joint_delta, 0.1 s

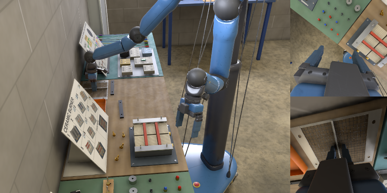R joints 20 35 37 0 -72 -3, 580 -393 837, 1 0 -100, -28 -96 0, 23. L joints 37 -7 134 0 -110 -27, 349 416 1050, 23 18 -96, 18 -97 -14, 94. Torso joints 804. Base. Camera 826 1230 1841, -29 -78 -56, -93 36 -2

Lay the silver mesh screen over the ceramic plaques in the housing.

R500500499500501500477 B500500500
